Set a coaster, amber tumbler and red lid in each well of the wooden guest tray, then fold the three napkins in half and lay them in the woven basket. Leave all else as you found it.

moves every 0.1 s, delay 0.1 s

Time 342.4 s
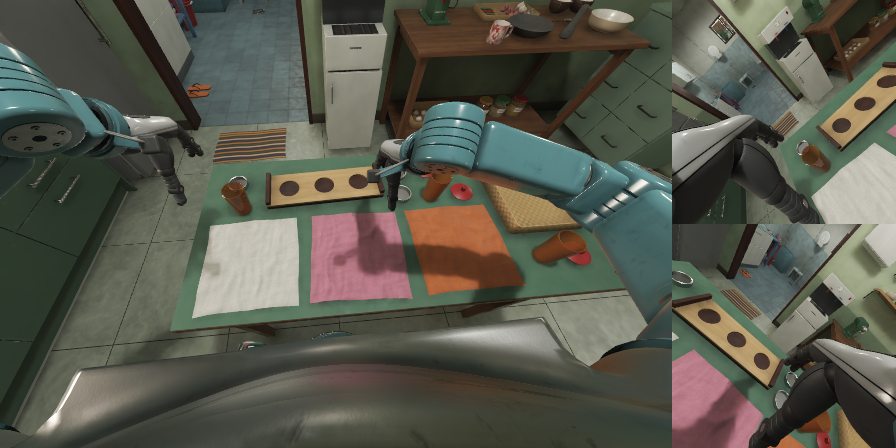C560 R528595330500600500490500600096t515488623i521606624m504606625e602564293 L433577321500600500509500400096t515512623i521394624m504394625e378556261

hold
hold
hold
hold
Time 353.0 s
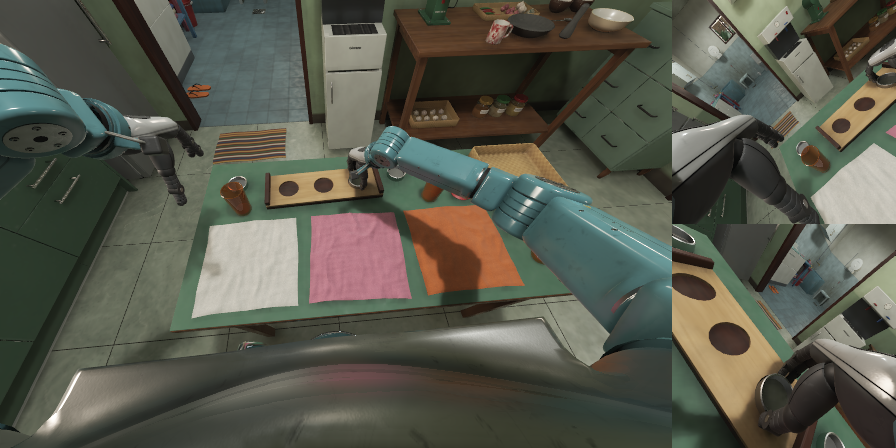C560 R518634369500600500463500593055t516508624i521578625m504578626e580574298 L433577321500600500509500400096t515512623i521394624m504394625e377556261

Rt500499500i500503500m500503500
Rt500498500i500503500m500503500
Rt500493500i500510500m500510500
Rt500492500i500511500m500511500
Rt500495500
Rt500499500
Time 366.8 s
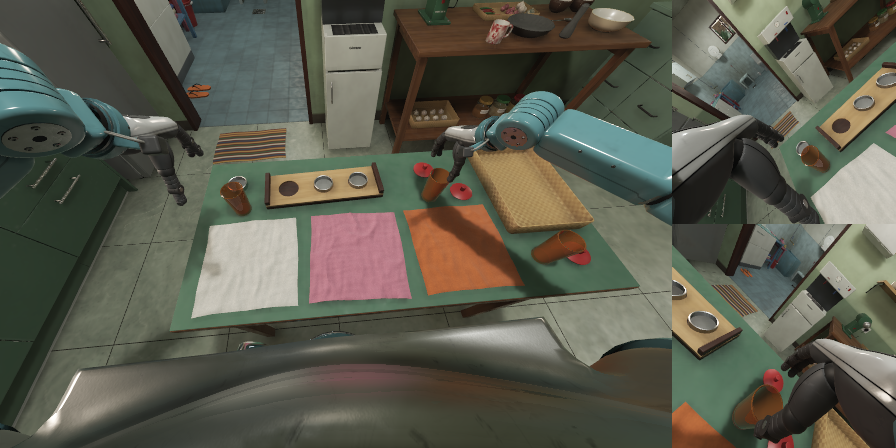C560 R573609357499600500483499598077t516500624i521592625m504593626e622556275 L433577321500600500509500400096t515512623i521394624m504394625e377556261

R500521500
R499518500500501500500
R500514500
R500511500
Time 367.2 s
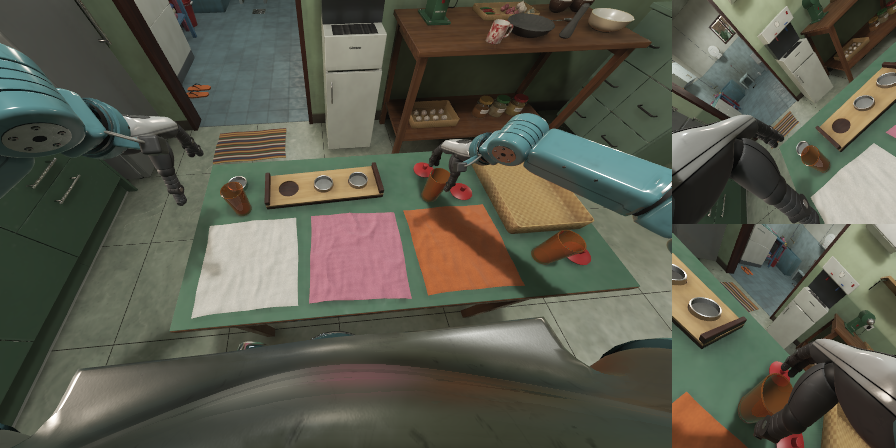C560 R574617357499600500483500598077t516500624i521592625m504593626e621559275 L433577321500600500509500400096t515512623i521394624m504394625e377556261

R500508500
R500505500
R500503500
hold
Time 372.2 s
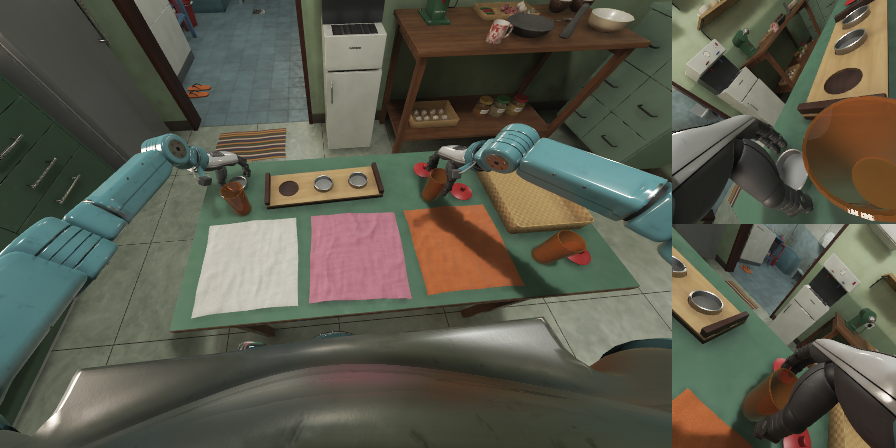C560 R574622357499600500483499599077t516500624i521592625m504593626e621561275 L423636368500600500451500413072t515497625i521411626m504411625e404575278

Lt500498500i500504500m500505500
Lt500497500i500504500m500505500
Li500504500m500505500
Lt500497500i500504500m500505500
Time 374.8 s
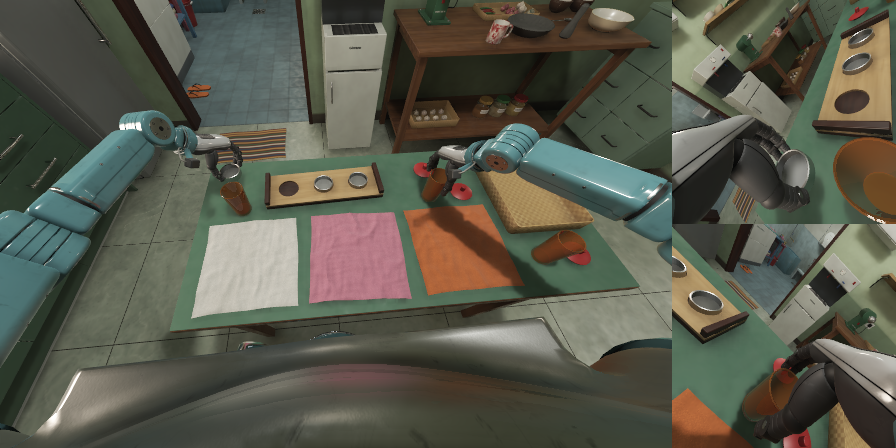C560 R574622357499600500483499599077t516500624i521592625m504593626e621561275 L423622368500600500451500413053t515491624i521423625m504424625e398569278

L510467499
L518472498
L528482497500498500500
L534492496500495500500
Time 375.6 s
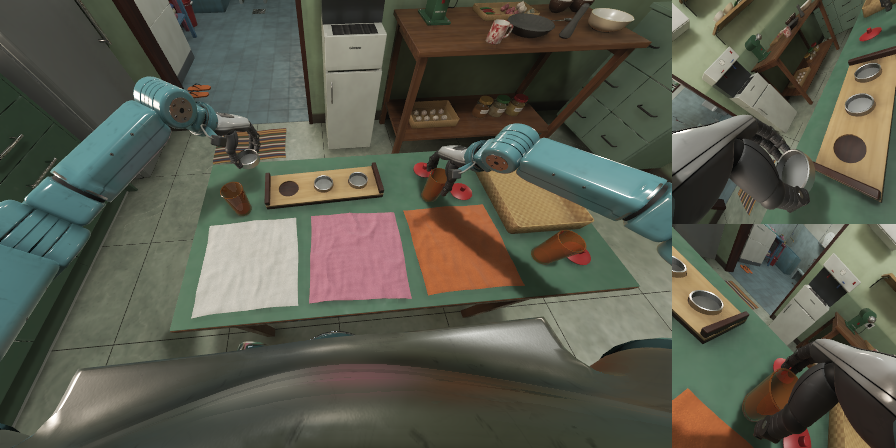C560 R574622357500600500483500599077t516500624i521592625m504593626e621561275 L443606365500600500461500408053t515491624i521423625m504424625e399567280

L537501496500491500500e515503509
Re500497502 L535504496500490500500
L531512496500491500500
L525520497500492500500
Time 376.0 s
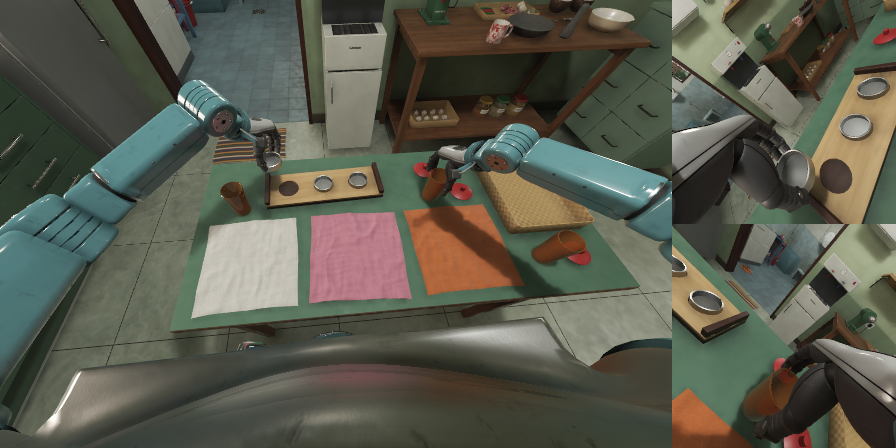C560 R574621357500600500483500599077t516500624i521592625m504593626e621560275 L459608363499600500474500403053t515491624i521423625m504424625e406569284

L515527498500493500500
L506528499500494500500
L501527499500496500500
L500523500
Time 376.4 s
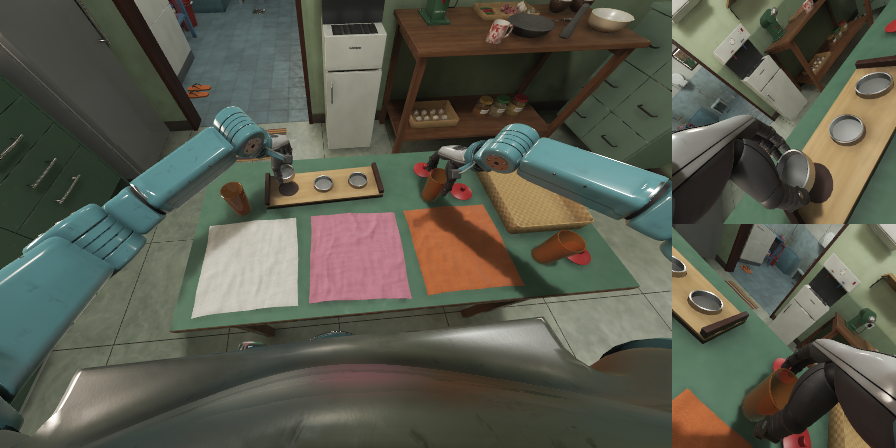C560 R574622357500600500483499599077t516500624i521592625m504593626e621560275 L464617363499600499483499401053t515491624i521423625m504424625e412574284

L500520500
L500517500
L500514500
L499511500
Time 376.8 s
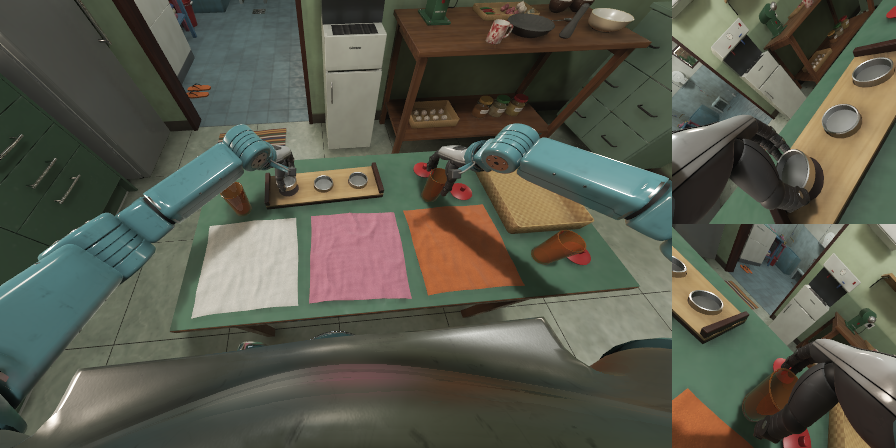C560 R574622357500600500483499599077t516500624i521592625m504593626e621560275 L464627363499600500484499401053t515491624i521423625m504424625e414578282

L500507500
L500505500
hold
L500501500
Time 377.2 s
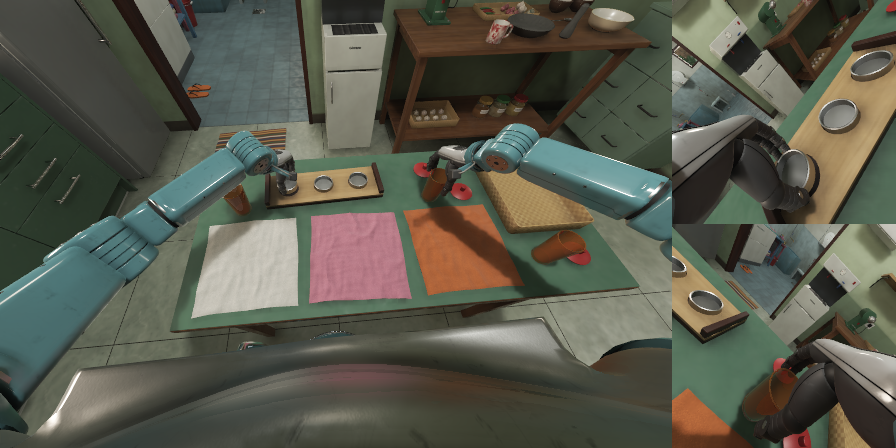C560 R574622357499600500483499599077t516500624i521592625m504593626e621560275 L464630363499600500484500401053t515491624i521423625m504424625e415579281

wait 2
L500501500
L501503500
L501505500
L501505500
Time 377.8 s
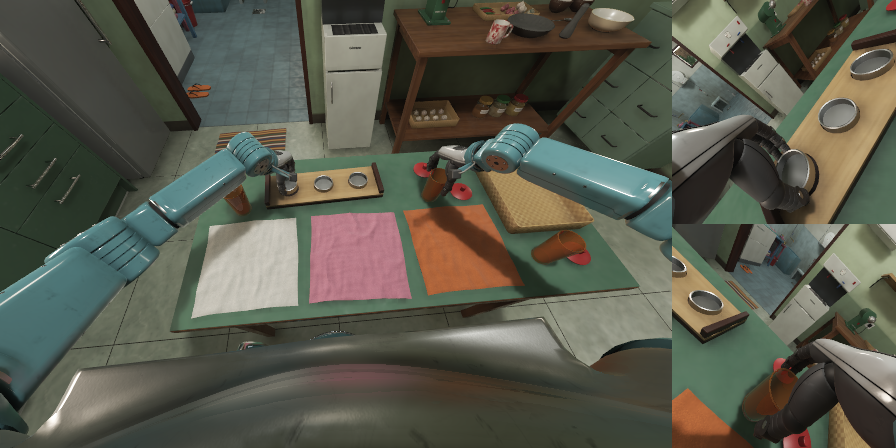C560 R574622357499600500483499599077t516500624i521592625m504593626e621560275 L464631363499600500484500401053t515491624i521423625m504424625e415579281

L500505500
L500504500
L500503500500499500500
L500502500
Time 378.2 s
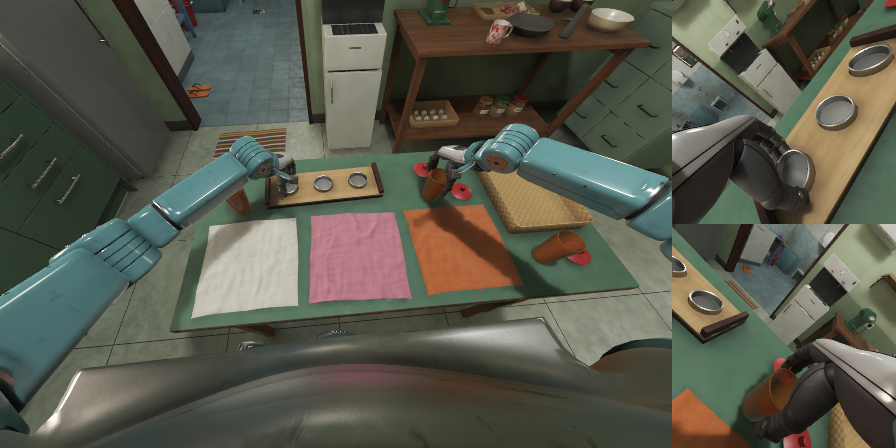C560 R574622357499600500483499599077t516500624i521592625m504593626e621560275 L464633363499600500484500401053t515491624i521423625m504424625e416580281

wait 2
Lt501489500i499507499m501505499
Lt500496500i500502500m500502500
Lt500501500i500499500m500499500
Lt500501500i500498500m500498500
Lt500501500i500498500m500498500
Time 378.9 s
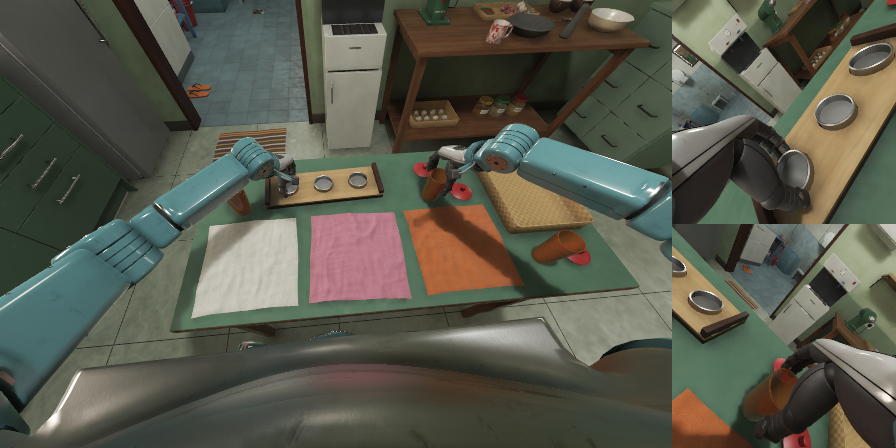C560 R574622357499600500483499599077t516500624i521592625m504593626e621560275 L464633363499600500485500401055t515492624i521422625m504423626e416580281

Lt500502500i500498500m500497500
Lt500505500i500493500m500493500
Lt500510500i500487500m500486500
Lt500507500
Lt500502500
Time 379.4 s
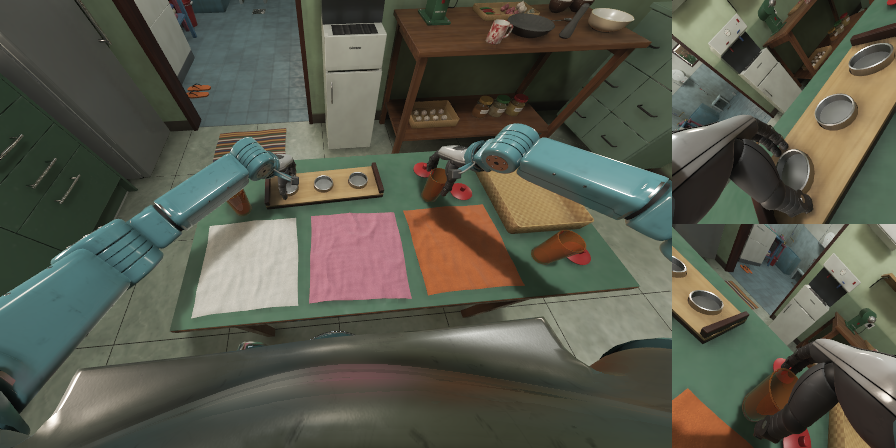C560 R574622357499600500483499599077t516500624i521592625m504593626e621560275 L464633363499600500485500401074t515500625i521411626m504412626e416580281

L500501500t500498500
hold
L500500500
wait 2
L500498500
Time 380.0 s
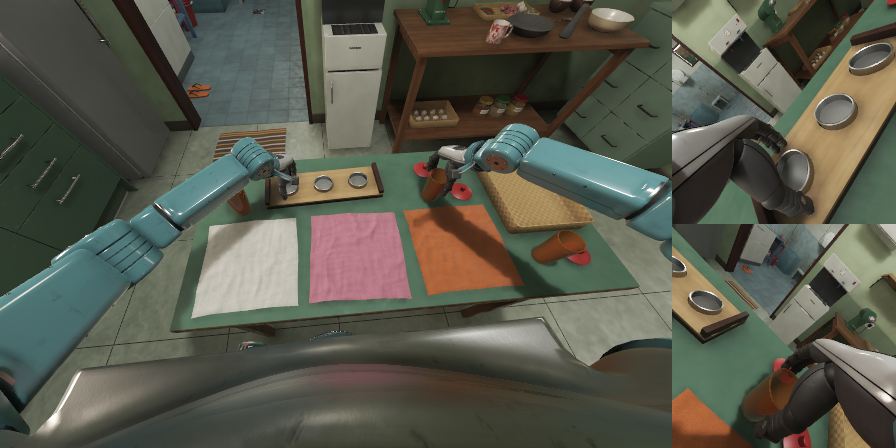C560 R574622357499600500483499599077t516500624i521592625m504593626e621560275 L464634363499600500485500401078t515500625i521408625m504408626e416580281

L500495500
L500489500
L500483500
L500477500
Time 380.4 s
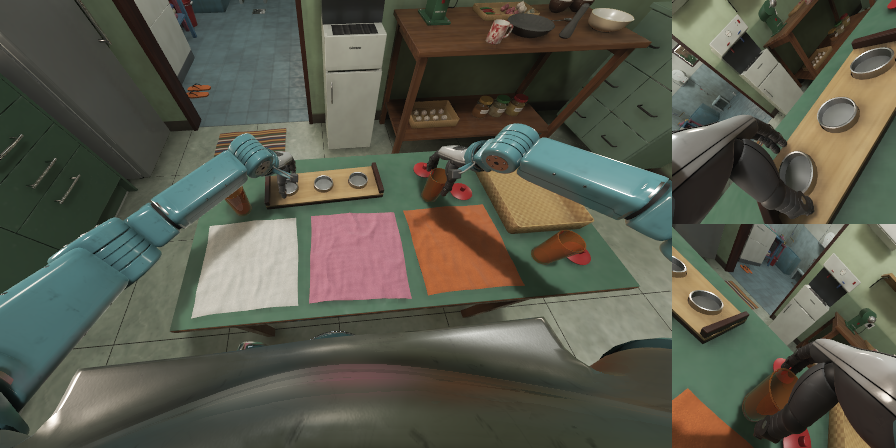C560 R574622357499600500483499599077t516500624i521592625m504593626e621560275 L464630363499600500485500401078t515500625i521408625m504408626e416580281

L500473500e493489505
L500467500500499500500e493487507
L498464499500498500500e493486506
L493464496500497500500
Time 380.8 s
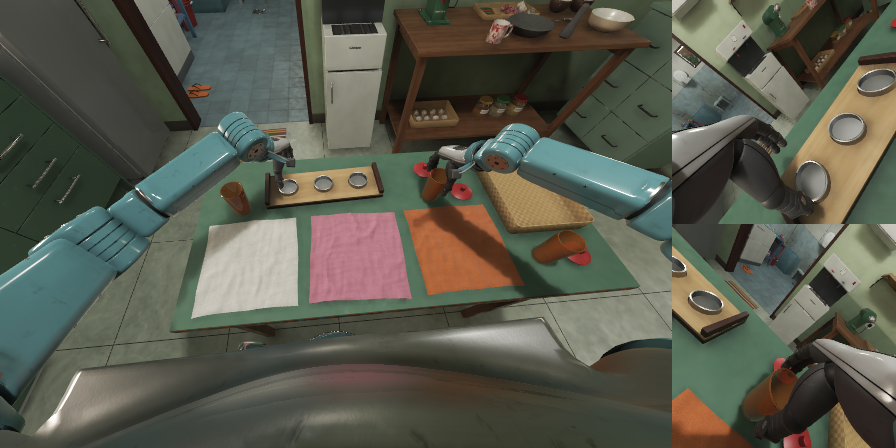C560 R574622357499600500483500599077t516500624i521592625m504593626e621560275 L464618363499600500486500401078t515500625i521408625m504408626e413575283

L486468492500497500500
L476478488500497500500
L470488485500497499500
L467495483500497499500
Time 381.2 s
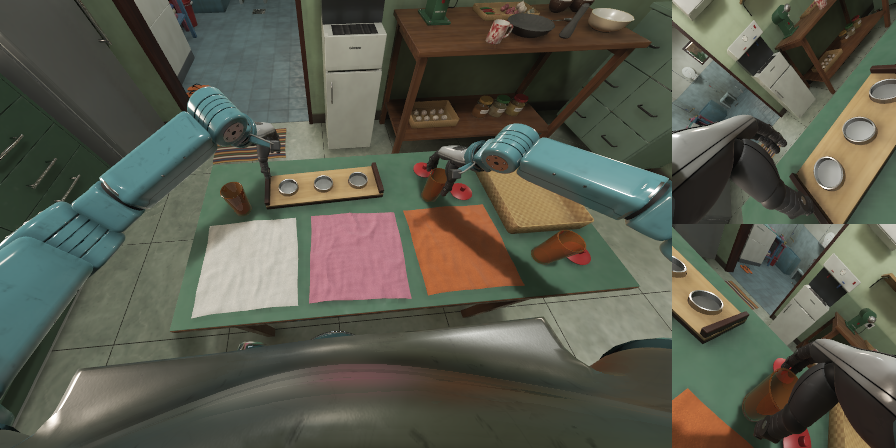C560 R574622357499600500483499599077t516500624i521592625m504593626e621560275 L457606359500600500491500400078t515500625i521407625m504408626e407571282

L466497482500497500500
L467498481499497500500
L467498482499497500500
L468504483500498500500
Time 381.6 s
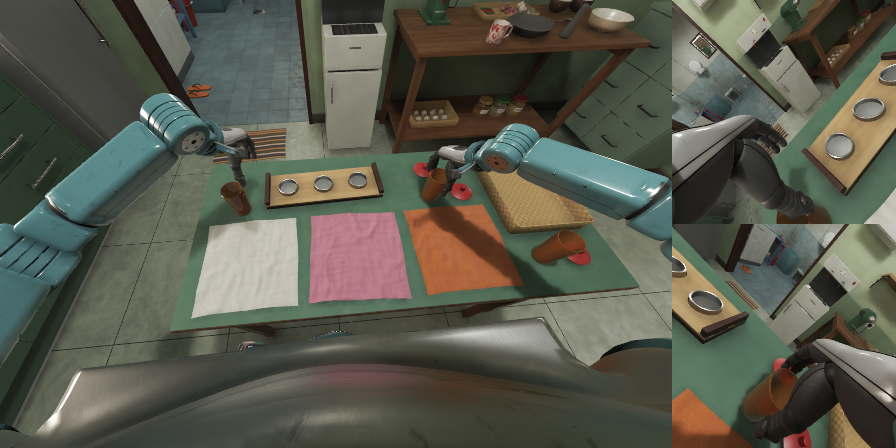C560 R574622357499600500483499599077t516500624i521592625m504593626e621560275 L444605352500600501495501400078t515500625i521407625m504408626e395571274

L470511485500498500500e478496477
L479519489500498500500
L488524494
L495525498500499500500
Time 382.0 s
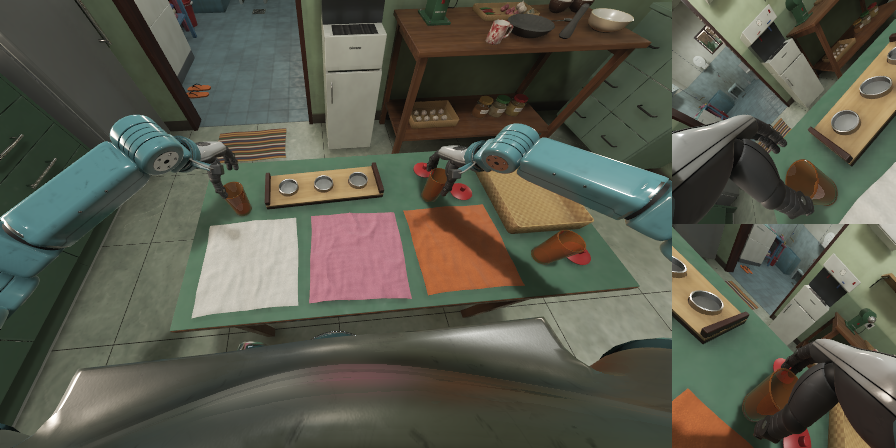C560 R574622357499600500483499599077t516500624i521592625m504593626e621560275 L432609346501600501498501400078t515500625i521407625m504408626e386570264

L498523500
L500518500
L501514500
L500510500
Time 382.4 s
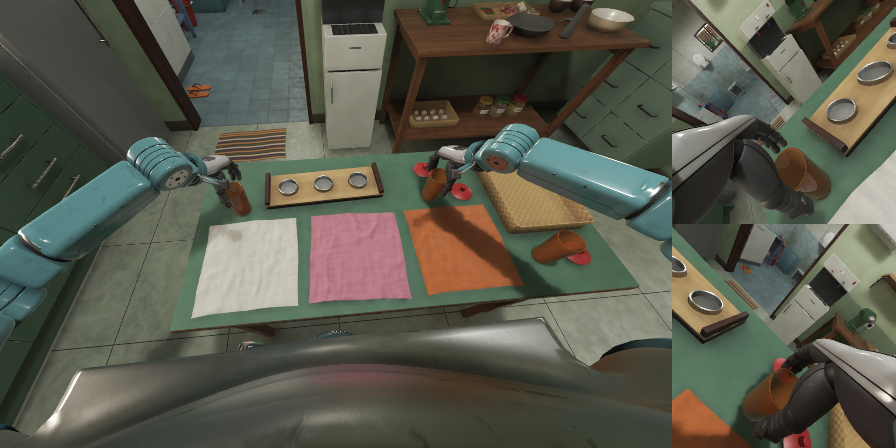C560 R574622357499600500483499599077t516500624i521592625m504593626e621560275 L431619345501600501499501400078t515500625i521407625m504408626e386574262

L500506500
hold
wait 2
Lt500496500i500505500m500505500
hold
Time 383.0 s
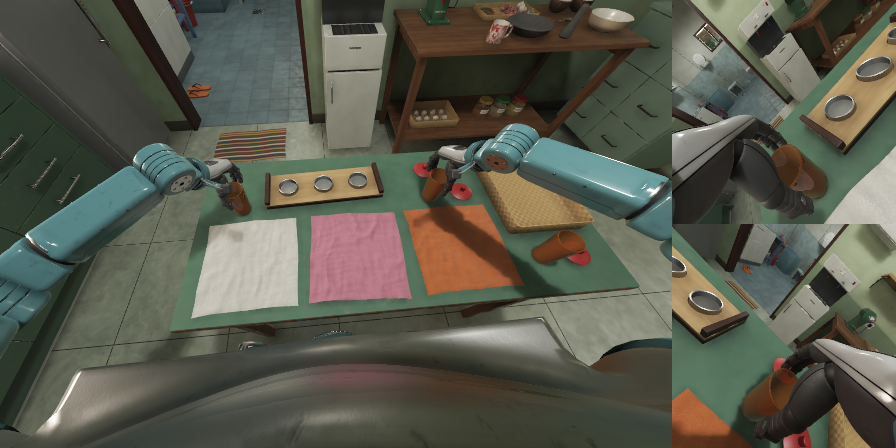C560 R574622357499600500483499599077t516500624i521592625m504593626e621560275 L431621345501600501499501400078t515500625i521407625m504408626e387575261

Lt500496500i500505500
Lt500496500i500505500m500505500
Lt500496500i500505500m500505500
Lt499496500i500505500m500505500
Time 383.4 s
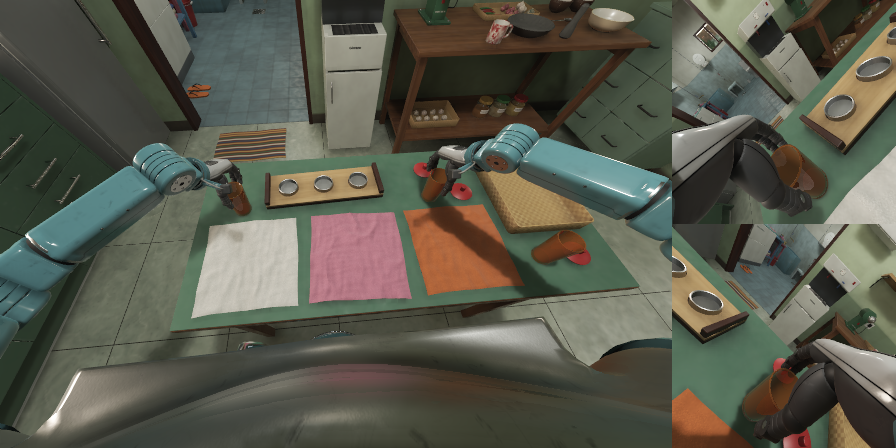C560 R574622357499600500483499599077t516500624i521592625m504593626e621560275 L431621345501600501499501400068t516495625i521413625m504413626e387575261

Lt499496500i500505500m500505500
Lt500496500i500505500m500505500
Lt500496500i500505500m500506500
Lt500496500i500505500m500506500
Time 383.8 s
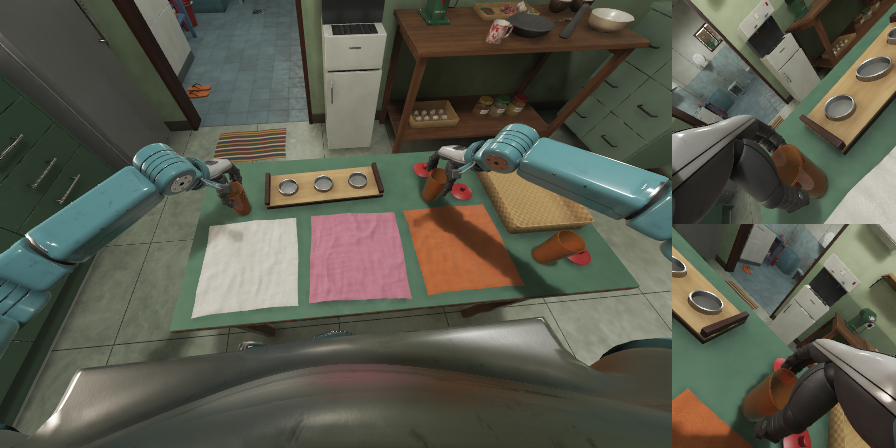C560 R574622357499600500483499599077t516500624i521592625m504593626e621560275 L431621345501600501499501400057t515491625i521420625m504419626e387575261

Lt500501500i500501500m500506500
Lt500498500i500501500m500501499
Lt500493500i500503500m500501499
Lt501487499i500506499m500502499
hold
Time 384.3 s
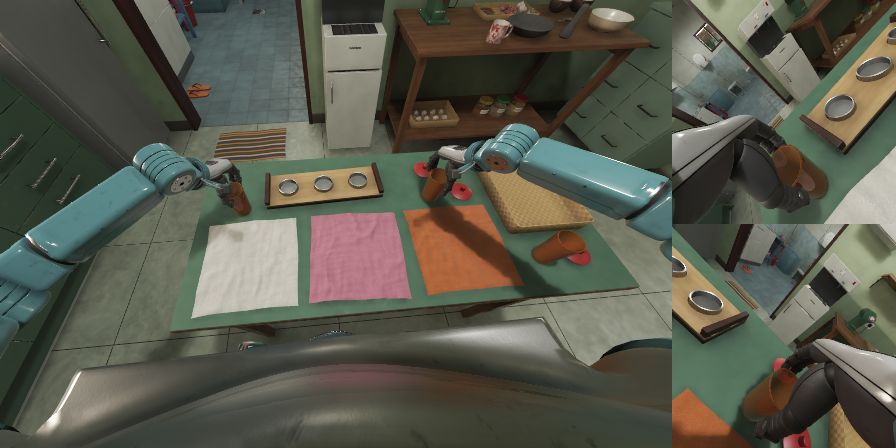C560 R574622357499600500483499599077t516500624i521592625m504593626e621560275 L431621345500600501499501400053t515490625i521422626m504423625e387575261

Lt501488499i500508499m500505499
Lt500489499
hold
Li499508499
L500498500
L500496500
L500491500
L500486500
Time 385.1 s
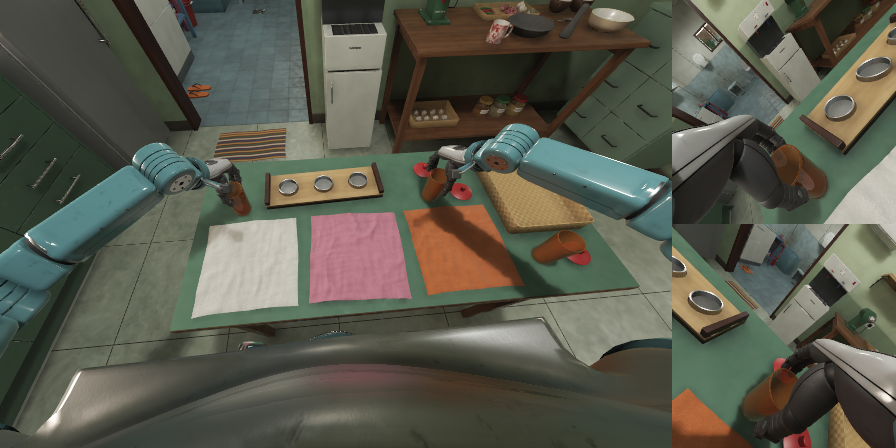C560 R574622357499600500483499599077t516500624i521592625m504593626e621560275 L431621345501600501499501400052t515489624i521423625m504423625e387575261

L501479501
L501473501
L507472503499501500500
L514475508499502501500
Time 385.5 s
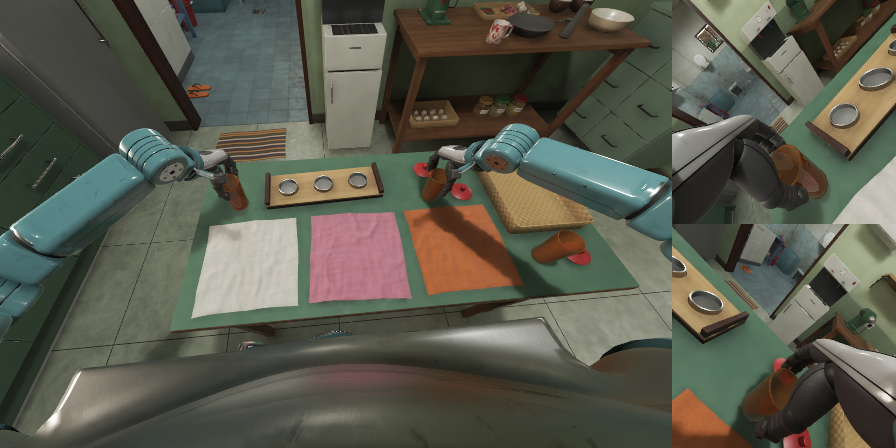C560 R574622357499600500483499599077t516500624i521592625m504593626e621560275 L431613345501600501499501400052t515489624i521423625m504423625e386572263

L522483512500502500500
L527491514500502500500
L530497514500502500500
L530499515500502500500e521499522
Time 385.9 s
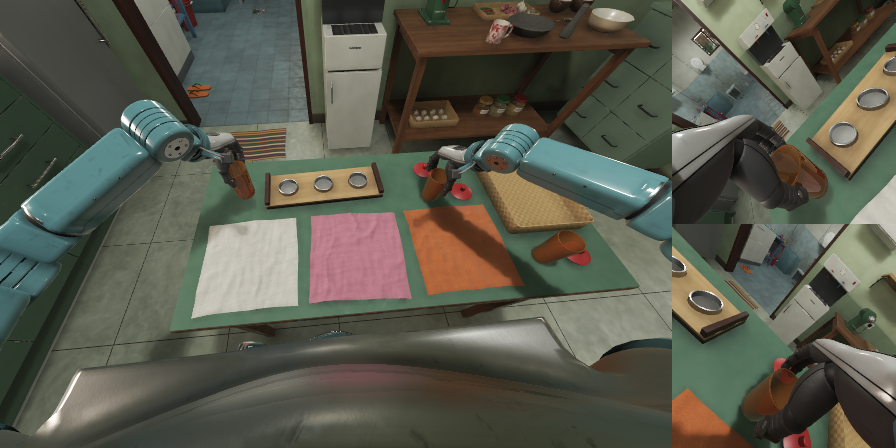C560 R574622357500600500483500599077t516500624i521592625m504593626e621560275 L440605350500600500496500400052t515489624i521423625m504423625e391571270

L530500515500502500500
L529499515500502500500
L529500515500502500500
L528501515500502500500
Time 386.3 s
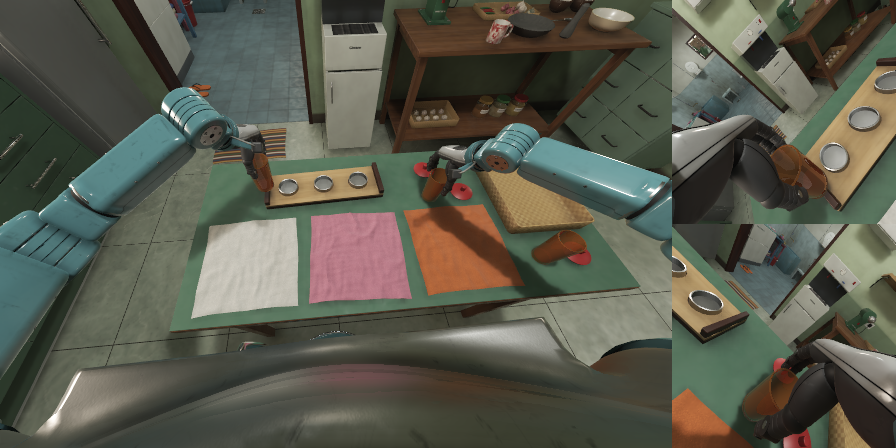C560 R574621357500600500483500599077t516500624i521592625m504593626e621560275 L452605356500600500493500400052t515489624i521423625m504423625e401571279

L524504512
L519508509501501500500
L513511507
L507513503
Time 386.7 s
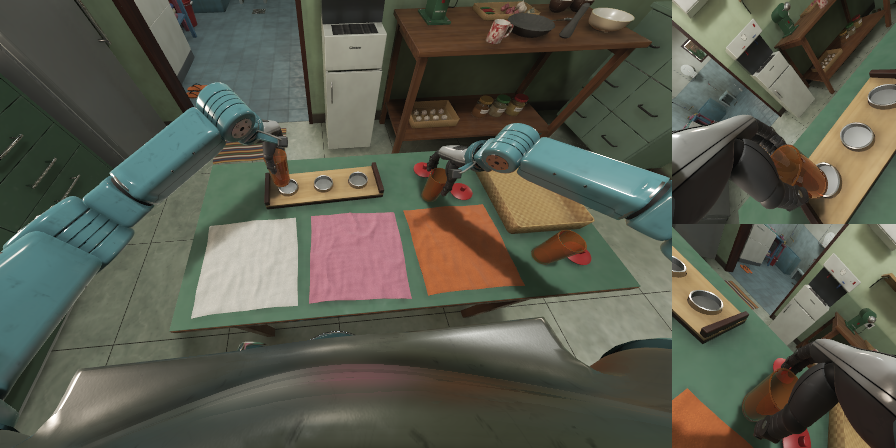C560 R574621357500600500483499599077t516500624i521592625m504593626e621560275 L463607361500600500491500400052t515489624i521423625m504423625e410571285

L502511501500500500500
L501507500
L500504500
hold
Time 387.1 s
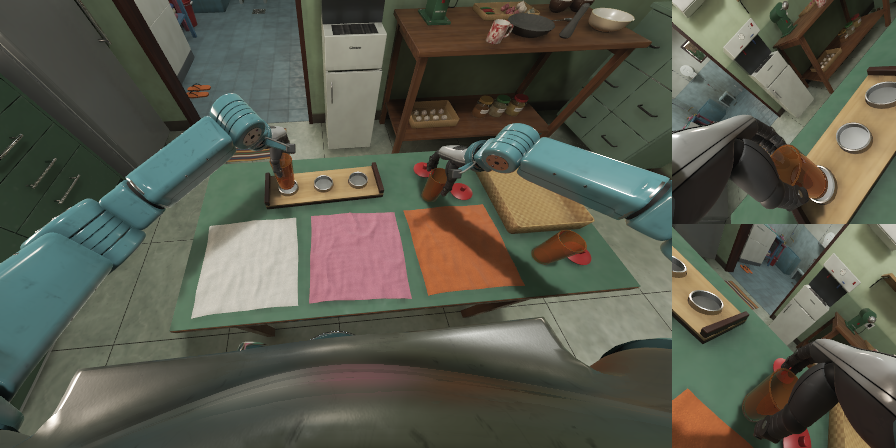C560 R574621357500600500483499599077t516500624i521592625m504593626e621560275 L464611362500600500491500400052t515489624i521423625m504423625e413573285

L500500500
hold
hold
hold
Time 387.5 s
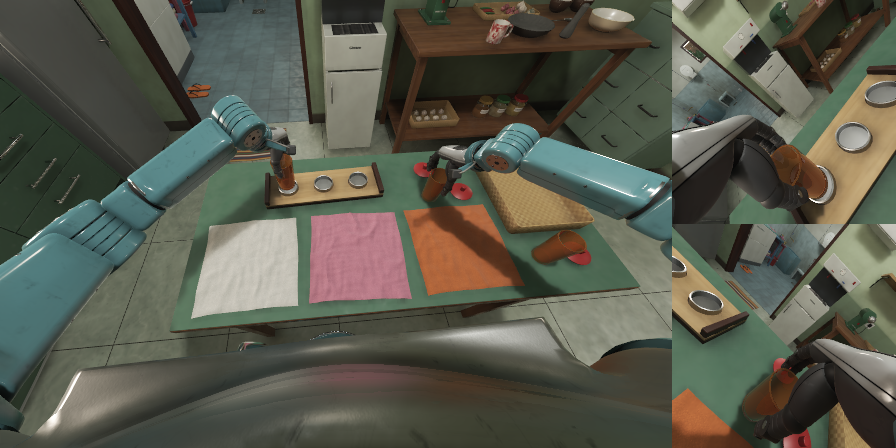C560 R574621357499600500483499599077t516500624i521592625m504593626e621560275 L465612362500600500491500400052t515489624i521423625m504423625e413573285

hold
L500502500
L500504500
L501505499
L501505500
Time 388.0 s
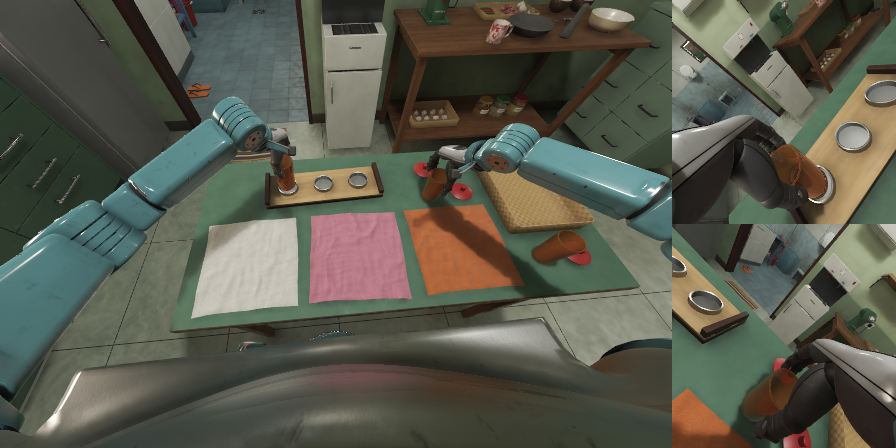C560 R574621357499600500483499599077t516500624i521592625m504593626e621560275 L465613362500600500491500400052t515489624i521423625m504423625e413574284

L500506500
L500506500
L500505500
L500505500
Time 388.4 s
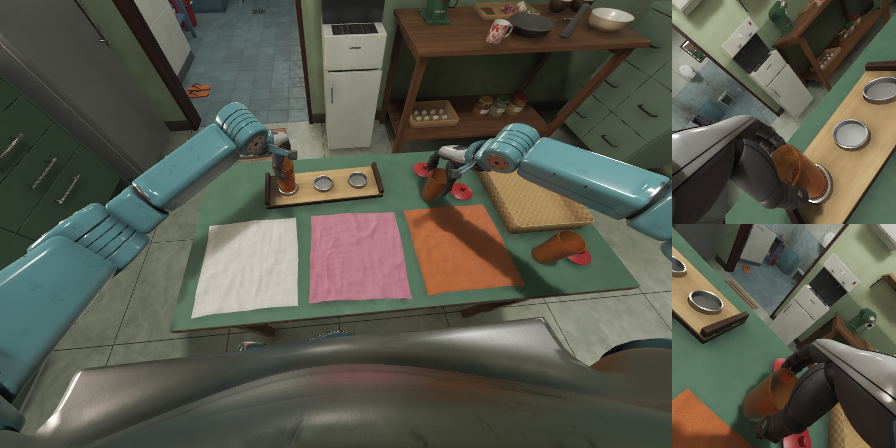C560 R574621357499600500483499599077t516500624i521592625m504593626e621560275 L465615362500600500491500400052t515489624i521423625m504423625e413575284

L500505500
L500504500
L500502500
hold
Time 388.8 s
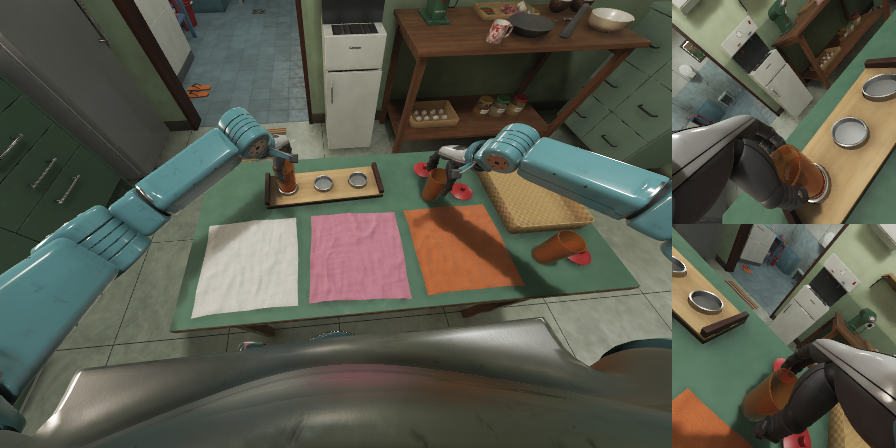C560 R574621357499600500483499599077t516500624i521592625m504593626e621560275 L465617362500600500491500400052t515489624i521423625m504423625e414575284

L500502500
L500500500
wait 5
Li500507499
Lt500495500i500503500m500502500
Lt500501500i500499500m500499500
hold
Lt500501500i500498500m500498500
Lt500502500i500498500m500498500
Lt500503500i500497500m500496500
Lt500508500i500489500m500489500
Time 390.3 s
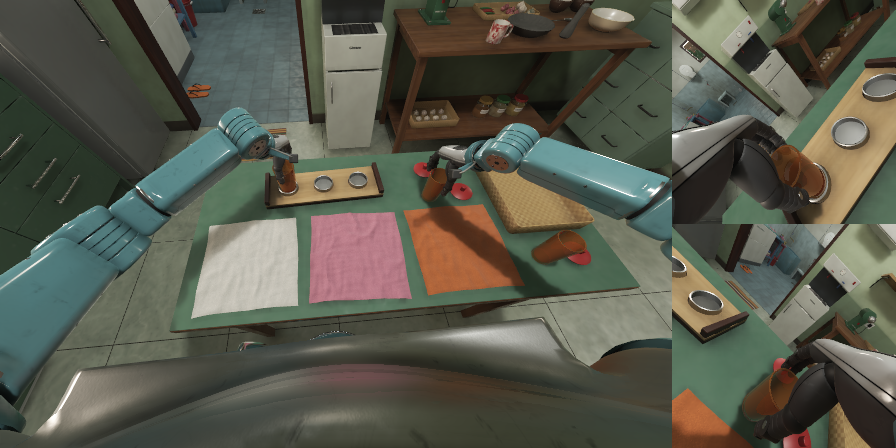C560 R574621357499600500483499599077t516500624i521592625m504593626e621560275 L465617362500600500491500400056t515492624i521421625m504421625e414575284

Li500488500m500488500
Lt500504500
hold
hold
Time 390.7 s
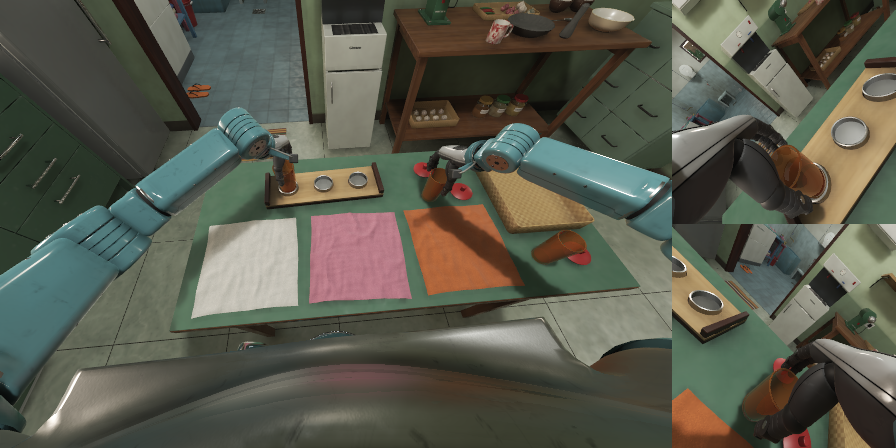C560 R574621357499600500483499599077t516500624i521592625m504593626e621560275 L465617362500600500491500400075t515499624i521409626m504410625e414575284

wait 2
L500499500
L500497500
L500495500
L500494500
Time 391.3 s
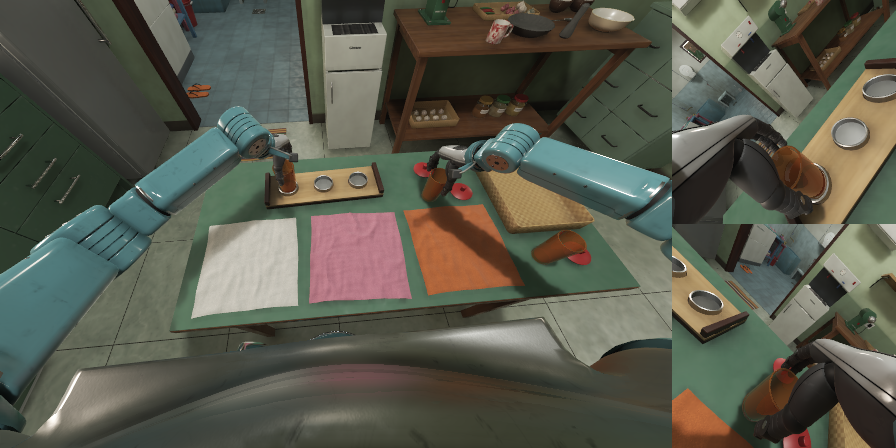C560 R574621357499600500483499599077t516500624i521592625m504593626e621560275 L465616362500600500491500400075t515499624i521409625m504409625e414575284

L500492500
L500490500
L500487500
L500485500
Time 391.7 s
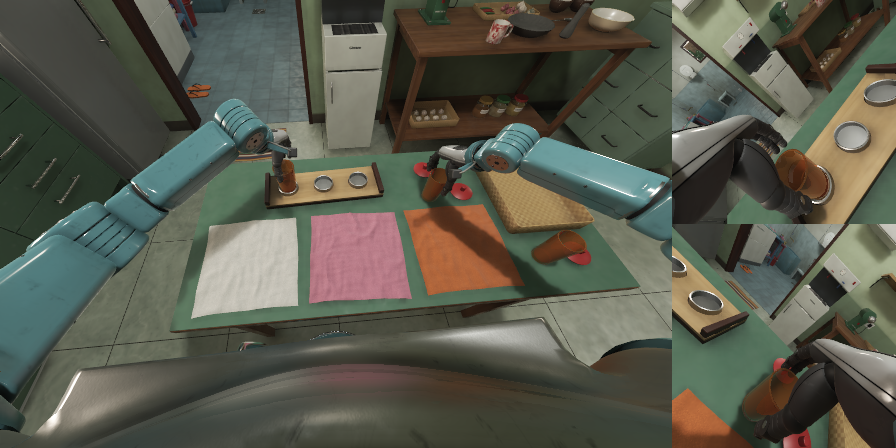C560 R574621357499600500483499599077t516500624i521592625m504593626e621560275 L465613362500600500491500400075t515499624i521409625m504409625e413574284

L500482500
L499481498
L498481493
L497483488
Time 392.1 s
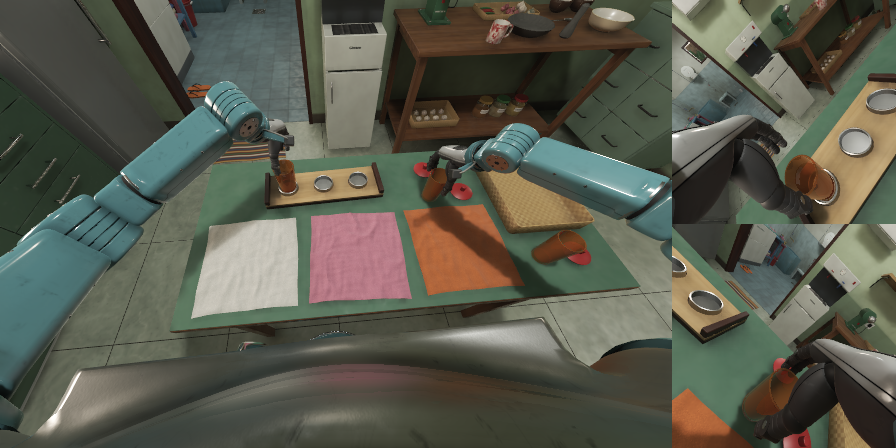C560 R574621357499600500483499599077t516500624i521592625m504593626e621560275 L465606362500600500491500400075t515499624i521409625m504409625e413571285

L496489482500502500500
L495496477500505500500
L494501475500507500500
L494503475499509500500
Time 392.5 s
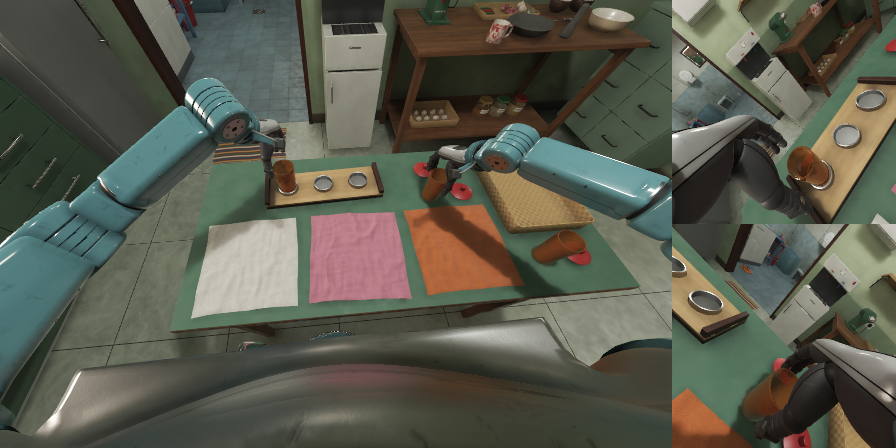C560 R574621357499600500483499599077t516500624i521592625m504593626e621560275 L463601355500600500487500401075t515499624i521409625m504409625e407571283

L494504475499511500500
L494504474500512500500
L493504474500513500500e477497483
L494504475499514500500
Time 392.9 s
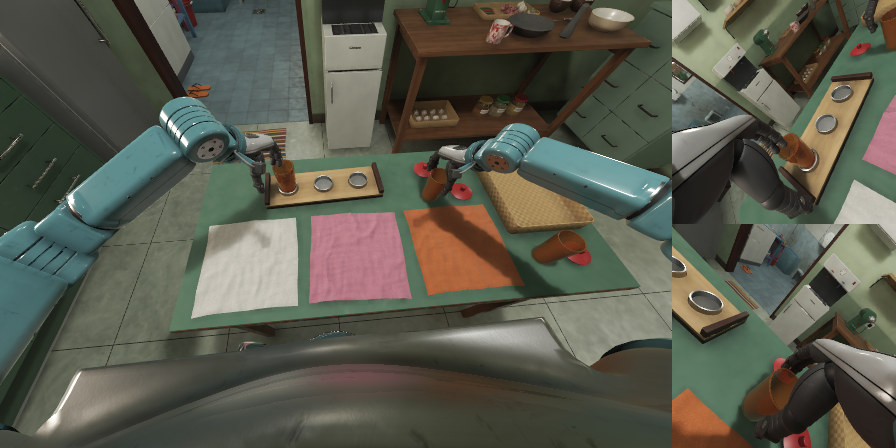C560 R574621357499600500483499599077t516500624i521592625m504593626e621560275 L460603342500600501470500405075t515499624i521409625m504409625e399573276

L494503475499515500500
L494503475499516500500
L493504474500516500500
L494504475500516500500
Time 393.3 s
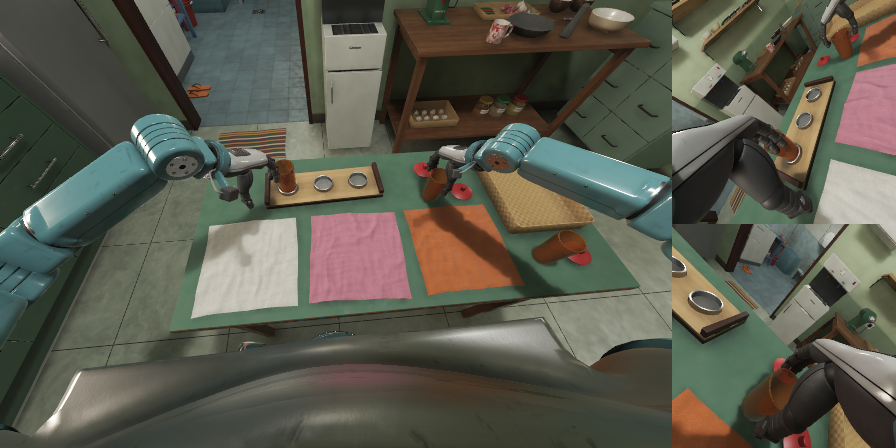C560 R574621357499600500483499599077t516500624i521592625m504593626e621560275 L457604332499600500449500414075t515499624i521409625m504408625e390571268

L494504475499517500500
L494504475499517500500
L493504475500517500500
L494503474500517500500
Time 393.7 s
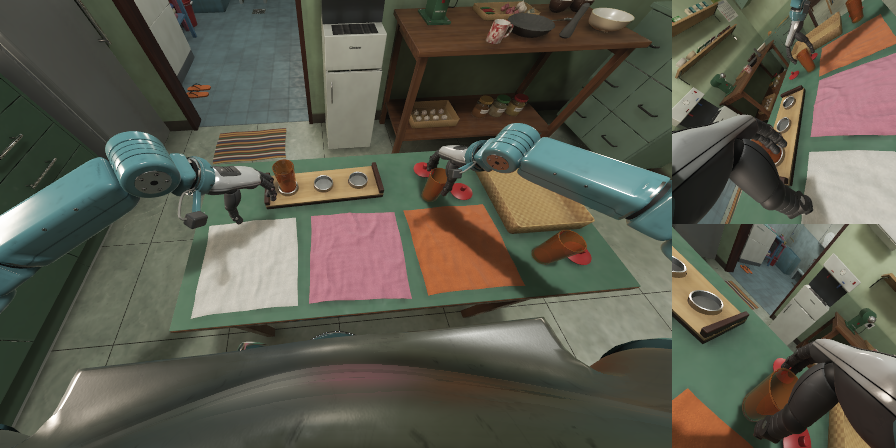C560 R574621357499600500483499599077t516500624i521592625m504593626e621560275 L455606321499600500430500429075t515499624i521409625m504409625e382569260

L494503475499517500500
L494504475499517500500
L493504475500516499500
L493504475500516499500
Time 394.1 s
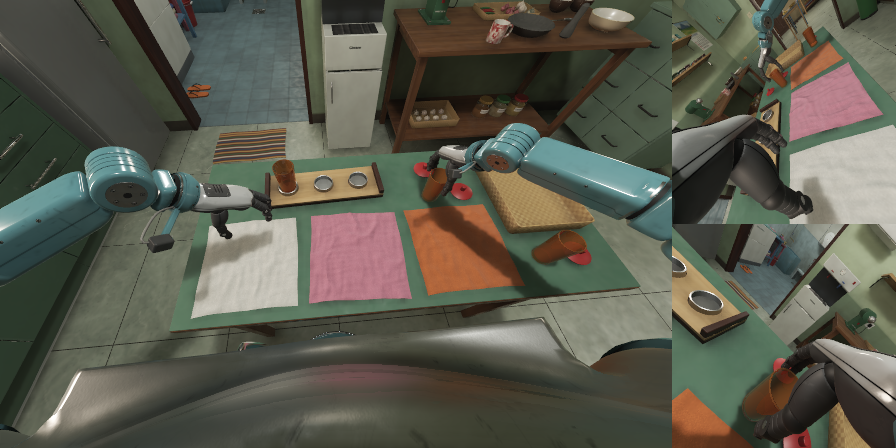C560 R574621357499600500483499599077t516500624i521592625m504593626e621560275 L452607310500600500414500449075t515499624i521409625m504408625e377565253

L494504475499515500500
L495504477499514501500
L495504479500512501500
L495503480500510500500
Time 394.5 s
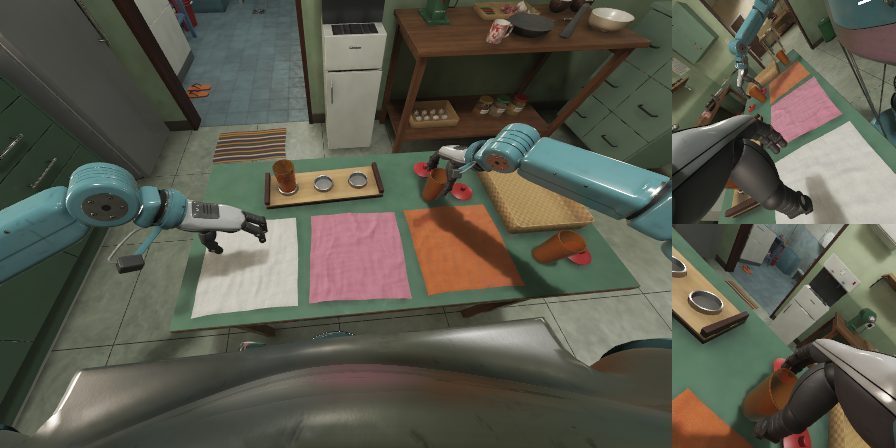C560 R574621357499600500483499599077t516500624i521592625m504593626e621560275 L450609301500600500406500466075t515499624i521409625m504409625e373562247

L495502481499509500500
L496502483499508500500
L496502485500507500500
L496502486500506500500
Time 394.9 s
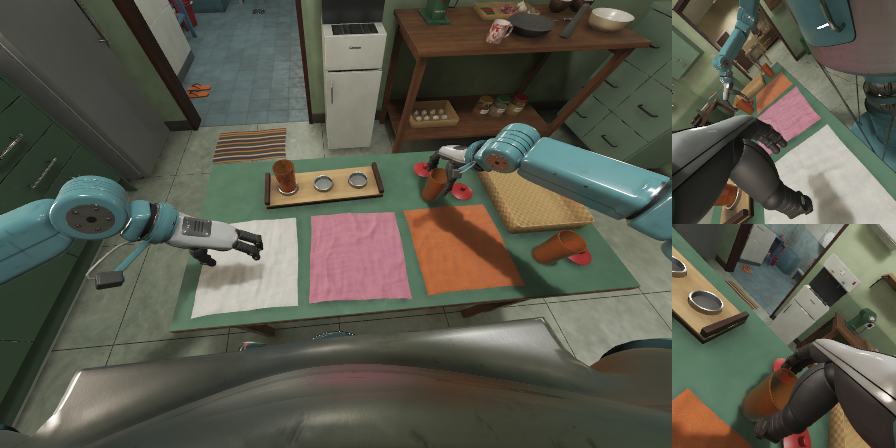C560 R574621357499600500483499599077t516500624i521592625m504593626e621560275 L447610292500600500402500480075t515499624i521409625m504409625e371559243

L497502487500505500500
L498502489499504500500
L498502491499503500500
L498502492500503500500
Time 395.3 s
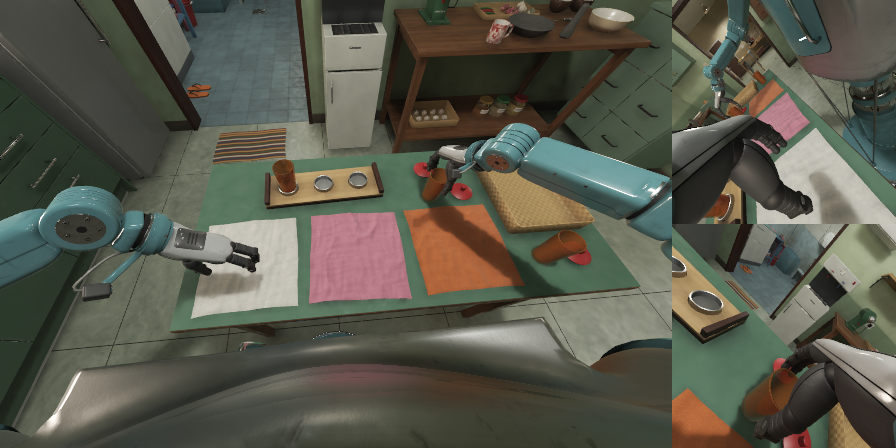C560 R574621357499600500483499599077t516500624i521592625m504593626e621560275 L446611287500600500401500487075t515499624i521409625m504408625e369557239

L498501494
L499500495500501500500
L499500496500501500500
L499501497500501500500
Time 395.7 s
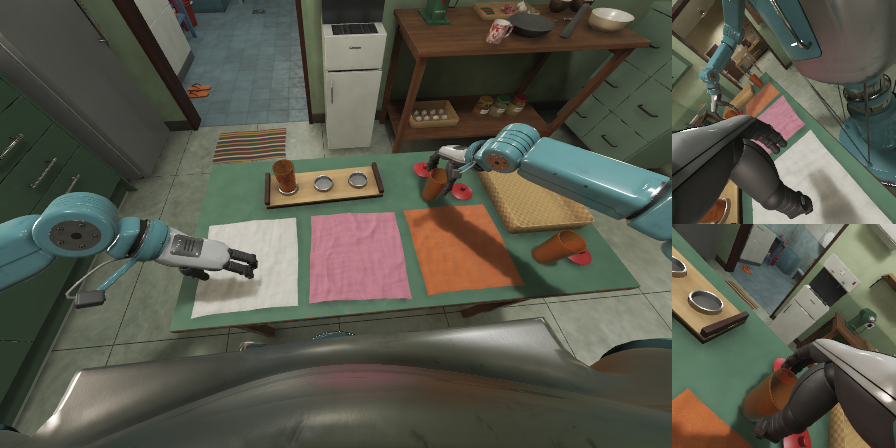C560 R574621357499600500483499599077t516500624i521592625m504593626e621560275 L445611284500600500401500490075t515499624i521409625m504408625e369555237

hold
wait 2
Rt500505500i500495500m500495500
hold
Rt499505500i500495500
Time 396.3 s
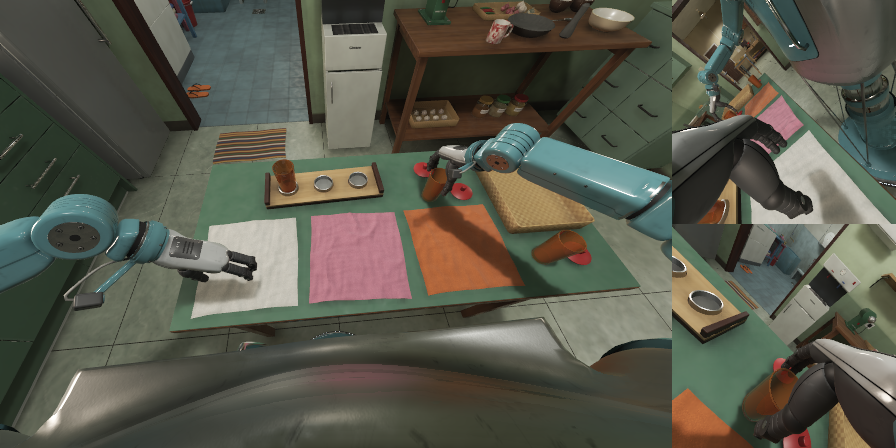C560 R574621357499600500483499599076t516501624i521592625m504592626e621560275 L445611284500600500400500491075t515499624i521409625m504408625e368555237

Rt499505500i500495500m500495500
Rt500505500i500495500m500495500
Rt500505500i500495500m500495500
Rt500504500i500495500m500495500
